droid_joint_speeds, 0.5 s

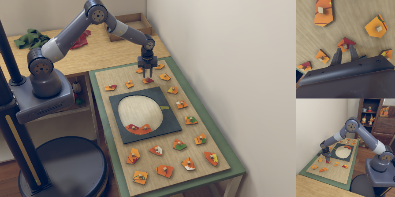R joints 11 60 66 0 54 -72, 605 -104 860, 0 0 -100, 88 -48 0, 27. Torso joints 540. Base. Camera -106 -1264 1915, 39 63 -67, 85 -53 0

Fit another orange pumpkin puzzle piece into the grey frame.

[0.00, 0.01, 0.00, 0.00, -0.01, 0.00, 0.76, 0.000, 0.000, 0.000, 0.000]
